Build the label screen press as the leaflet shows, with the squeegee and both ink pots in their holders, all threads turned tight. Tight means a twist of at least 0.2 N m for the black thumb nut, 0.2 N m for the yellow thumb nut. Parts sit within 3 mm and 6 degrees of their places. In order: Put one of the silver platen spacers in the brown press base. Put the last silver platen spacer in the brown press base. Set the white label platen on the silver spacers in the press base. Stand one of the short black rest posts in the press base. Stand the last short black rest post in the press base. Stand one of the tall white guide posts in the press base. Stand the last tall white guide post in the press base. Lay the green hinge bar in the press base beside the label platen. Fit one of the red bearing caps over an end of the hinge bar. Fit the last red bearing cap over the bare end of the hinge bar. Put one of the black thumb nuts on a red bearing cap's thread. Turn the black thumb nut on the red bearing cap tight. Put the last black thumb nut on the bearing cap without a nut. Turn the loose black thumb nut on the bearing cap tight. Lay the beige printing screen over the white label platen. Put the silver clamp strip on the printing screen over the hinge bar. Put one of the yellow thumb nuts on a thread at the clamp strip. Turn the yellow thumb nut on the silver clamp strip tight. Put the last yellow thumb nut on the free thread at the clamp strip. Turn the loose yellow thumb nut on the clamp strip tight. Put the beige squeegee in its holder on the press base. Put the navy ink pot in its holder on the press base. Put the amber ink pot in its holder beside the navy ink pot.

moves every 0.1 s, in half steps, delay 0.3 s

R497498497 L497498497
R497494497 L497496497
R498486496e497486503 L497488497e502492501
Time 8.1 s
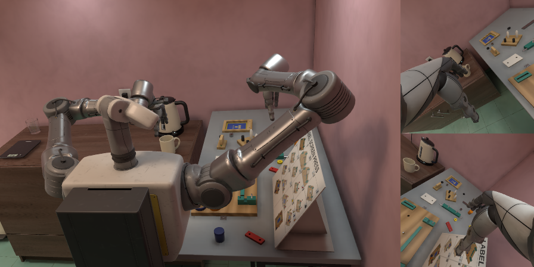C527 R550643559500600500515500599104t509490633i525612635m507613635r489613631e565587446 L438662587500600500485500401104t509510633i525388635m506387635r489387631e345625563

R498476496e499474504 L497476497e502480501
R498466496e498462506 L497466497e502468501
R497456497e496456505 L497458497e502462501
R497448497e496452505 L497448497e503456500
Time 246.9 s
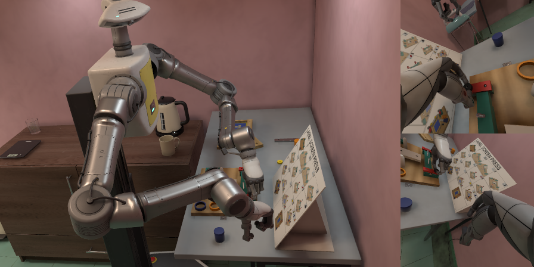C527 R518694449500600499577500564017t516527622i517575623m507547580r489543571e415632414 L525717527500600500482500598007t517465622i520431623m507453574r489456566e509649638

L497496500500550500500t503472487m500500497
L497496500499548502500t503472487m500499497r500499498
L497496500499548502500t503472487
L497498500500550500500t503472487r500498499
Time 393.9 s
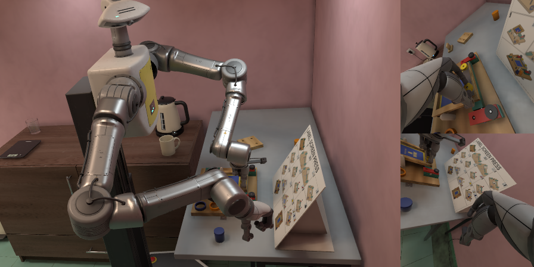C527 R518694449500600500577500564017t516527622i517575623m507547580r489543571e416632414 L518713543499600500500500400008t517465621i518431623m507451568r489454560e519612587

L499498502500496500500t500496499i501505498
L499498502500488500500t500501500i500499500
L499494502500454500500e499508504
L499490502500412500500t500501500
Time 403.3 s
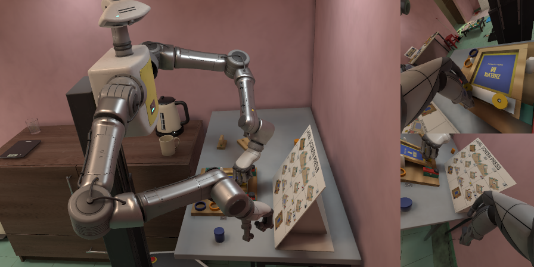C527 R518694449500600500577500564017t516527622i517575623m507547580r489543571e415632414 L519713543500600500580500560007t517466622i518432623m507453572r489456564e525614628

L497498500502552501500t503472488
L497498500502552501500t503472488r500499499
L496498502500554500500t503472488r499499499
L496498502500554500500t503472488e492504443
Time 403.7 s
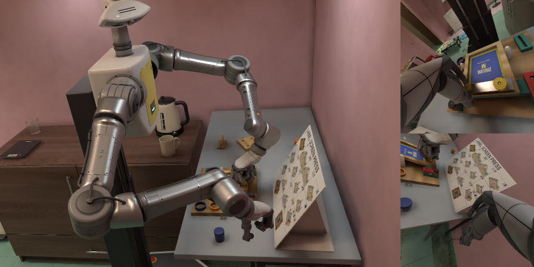C527 R518694449500600499577500564017t516527622i517575623m507547580r489543571e415632414 L519713543500600499597500523008t517466622i518432623m507452568r489455561e525617619

L497498500501554498500t503472488
L496498502501554498500t503472488
L494498501500548500500t503472488
L496498502500528500500t503472488
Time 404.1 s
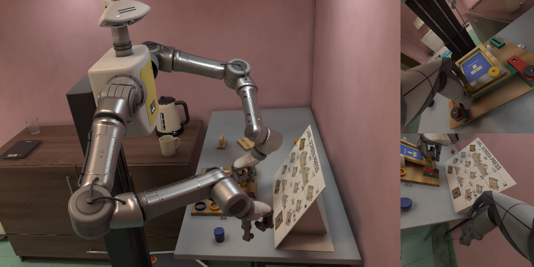C527 R518694449500600499577500564017t516527622i517575623m507547580r489543571e415632414 L519713543500600499599500483008t517467622i518432623m507452568r489454560e523618608

Lt503472488
Lt503472487
Lt503472487
L496498499501506498500t503472487e497496482
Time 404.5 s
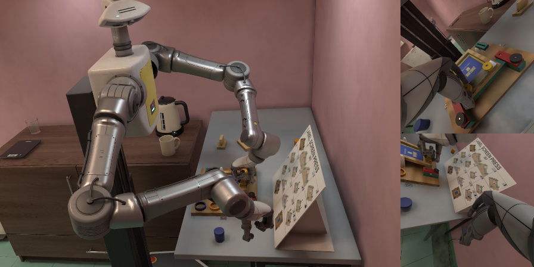C527 R518694449500600500577500564017t516527622i517575623m507547580r489543571e415632414 L519713543500600499591500458009t517467623i518432623m507452568r488454560e522619601

L496498499501522498500t503472487e495494471
L496498499500538500500t503472487
L494498501500544500500t503472488
L494498501501540498500t503472487
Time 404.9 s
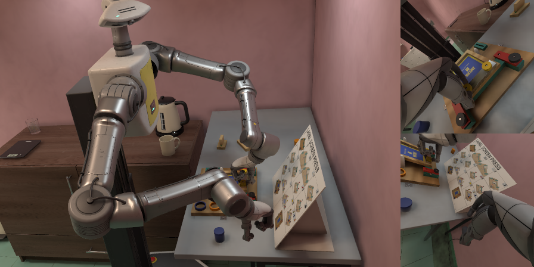C527 R519694449500600499577500564017t516527622i517575623m507547580r489543571e415632414 L519713543500600499589500454009t517467622i518432623m507452568r488454560e522618600

L494498501501524498500t503472487
Lt503472488
Lt503472488
Lt503472488
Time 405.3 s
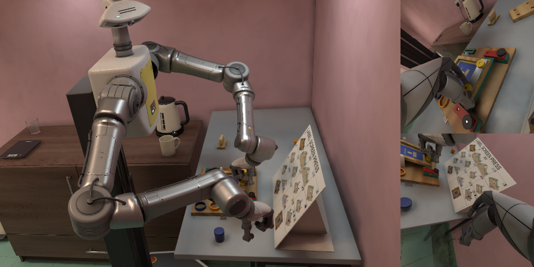C527 R519694449500600500577500564017t516527622i517575623m507547580r489543571e415632414 L519713543499600500572500431008t517466622i518432624m507452568r488454560e521618595

L495498503500508497500t503472488
L493498502500524497500t503472488e495492481
L493498502500540497500t502472488
L493498502498546499500t502472488
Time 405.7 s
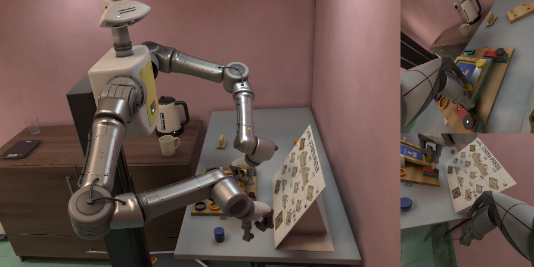C527 R519694449500600500577500564017t516527622i517575623m507547580r489543571e415632414 L519713543499600500571501430008t517466622i518432624m507452568r488454560e521618594

L493498502498540499500t502473488
L493498502500522497500t502472488
Lt502472488
Lt502472488
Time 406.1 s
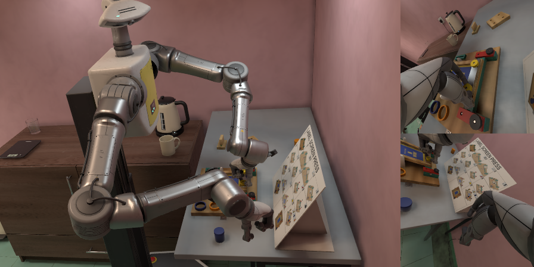C527 R518694449500600500577500564017t516527622i517575623m507547580r489543571e415632414 L519713543499600500549500413008t517466622i518432623m507452568r488454560e520616591

Lt502472488
L495498503498508499500t502472488
L495498503498526499500t502472488
L493498502500540500500t502472488e495488481
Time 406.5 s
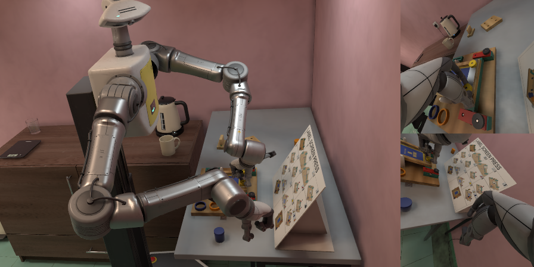C527 R519694449500600500577500564017t516527622i517575623m507547580r489543571e415632414 L519713543500600500544500410008t517466622i518432623m507452568r488454560e520616590

L492498504500546500500t502472488
L492498504500542500500t502472488
L492498504501526498500t502472488
Lt502472487
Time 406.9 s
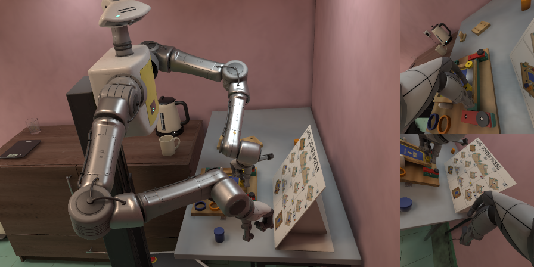C527 R518694449500600500577500564017t516527622i517575623m507547580r489543571e415631414 L519713543500600500526500403008t517466622i518432623m507452568r488454560e519614589

Lt502472487
Lt502472487
Lt501481493i503517492
Lt500495499i501505499
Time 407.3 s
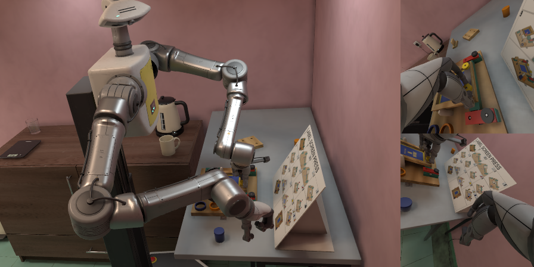C527 R519694449500600500577500564017t516527622i517575623m507547580r489543571e415632414 L519713543500600500512500401008t517466622i518432623m507452568r488454560e519613587

L492496504t500501500i500499500
L495496503
L496496502t500500499
Lt500500499i500499500
L499492502t500503500i500496500
L499484502t499506500i499494500m500501504r500502504
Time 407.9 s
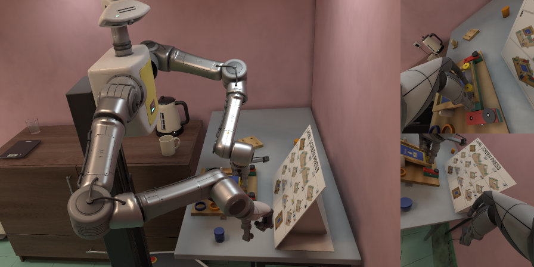C527 R518694449500600500577500564017t516527622i517575623m507547580r489543571e415631414 L518713543500600501511501401011t516469623i518431624m507452568r488454560e519613587

L497472503t499505500i499496500m500502507r500501506
L497450503t500502500m500502508r501501506
L500438503m500500507r501501506e511454509
L499446502m500499505r500501505e508460506
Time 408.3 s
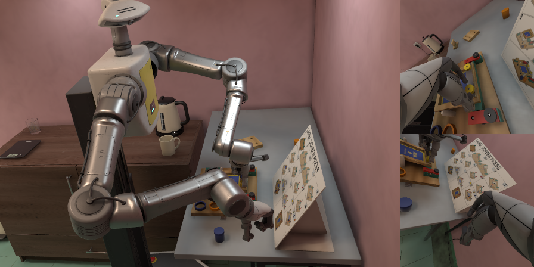C527 R518694449500600500577500564017t516527622i517575623m507547580r489543571e415632414 L518710543500600500511500401017t516473622i517426624m507453570r488455562e520611587

L499464502r500501504e503476503
Le500492500
L497496503m500500501
hold
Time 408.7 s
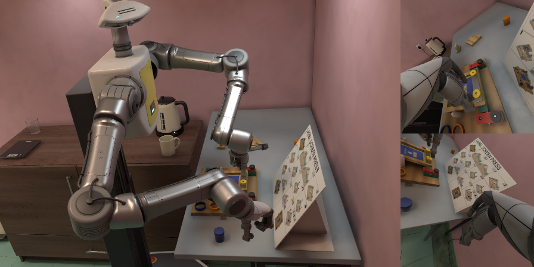C527 R518694449500600500577500564017t516527622i517575623m507547580r489543571e415632414 L518699543501600500511500401018t516474622i517425624m507453579r489456570e522603589

hold
Li500499500
Lt499504504i499494505
Lt496514510i498481511
Lt494528511i499474511
Lt495530505i501473504
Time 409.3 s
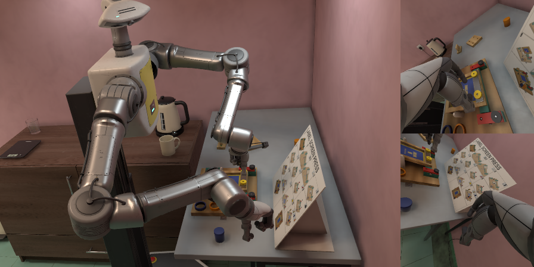C527 R518694449500600500577500564017t516527622i517575623m507547580r489543571e415632414 L518698543500600500511500401019t516474623i517424624m507453580r489457571e522602590

Li501486500
Li501492499
Lt499504500
hold
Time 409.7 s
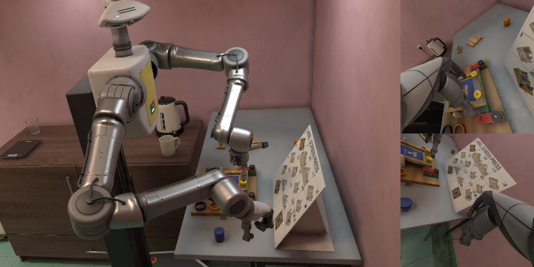C527 R518694449500600500577500564017t516527622i517575623m507547580r489543571e415632414 L518698543500600500511500401065t510504634i516393635m507453580r489457571e522602590

hold
L496500517498490499500t501495501i500502501
L493504538498476499500t501491501i499505500
L490506567499454502500t502489500i500508500e517506562
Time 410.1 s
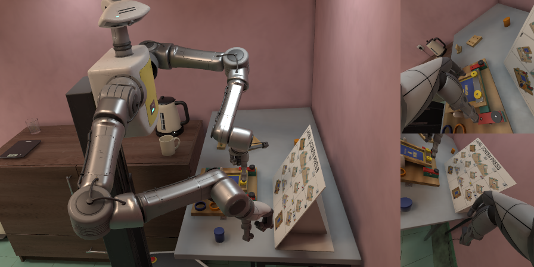C527 R518694449500600500577500564017t516527622i517575623m507547580r489543571e415632414 L518698543500600500511500401073t509511633i517390635m507453580r489457571e522602590

L489508594499438502500t501492500i499509500e521500589
L486510610499428502500i500505500
L484512613499422502500t501497499i500505500
L485510614502420501500i500504500
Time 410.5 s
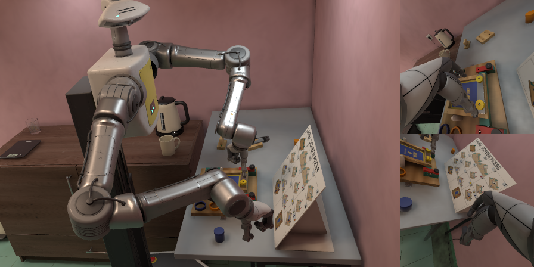C527 R518694449500600500577500564017t516527622i517575623m507547580r489543571e416632414 L517699553500600500535499406058t510499636i516398635m507453580r489457571e524602598

L485510614502422501500t501495500e491498639
L484510613499422502500t500491500i500509500m500500499r500500499e480492640
L483512614499422502500t500499500i500501500m500499500r500500501
L484512616500422503500t500501500m500500501
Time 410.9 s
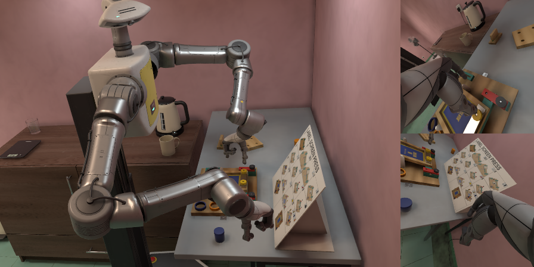C527 R518694449500600500577500564017t516527622i517575623m507547580r489543571e415632414 L515702578501600500581499441051t511496634i516404635m507453580r489457571e527603626

L485510614500424503500m500500501r500500501e441494637
L485510614499424502500e429482633
L484512613500422500500
L482512611500422500500
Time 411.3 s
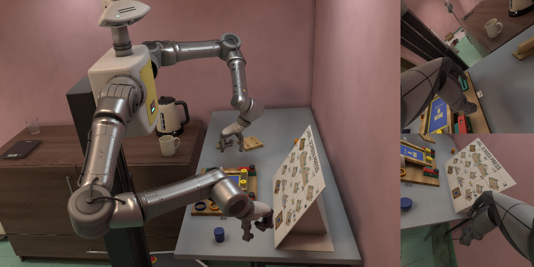C527 R518694449500600500577500564017t516527622i517575623m507547580r489543571e415632414 L512705602500600500600500496047t511493634i516406636m507453581r489457572e520601659

L484512613500424500500e402482606
L484510613500424500500e403476589
L485510611500424500500e402480578
L486510607500428500500e406482563
